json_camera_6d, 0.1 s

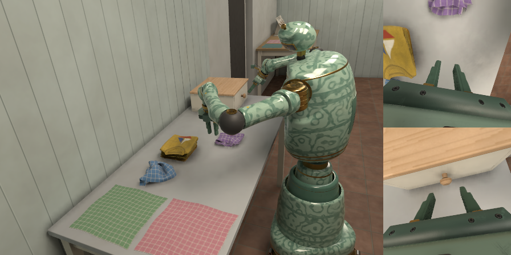R 405 -260 1956, -44 67 60, 43 -43 79, 56. L 103 21 1380, 15 86 49, 79 20 -58, 28. Base. Camera 1558, -9 -90 -43
{"right": {"position": [0.405, -0.260, 1.956], "rotation": [-0.787, -0.609, 0.097, 0.431, -0.431, 0.793], "gripper": 0.056}, "left": {"position": [0.103, 0.021, 1.380], "rotation": [0.595, -0.472, 0.650, 0.790, 0.196, -0.581], "gripper": 0.028}, "base": [0.000, 0.000, 0.000]}

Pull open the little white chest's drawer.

{"right": {"position": [0.402, -0.256, 1.959], "rotation": [-0.787, -0.609, 0.098, 0.431, -0.430, 0.793], "gripper": 0.056}, "left": {"position": [0.103, 0.021, 1.380], "rotation": [0.595, -0.472, 0.650, 0.790, 0.196, -0.581], "gripper": 0.028}, "base": [0.000, 0.000, 0.000]}
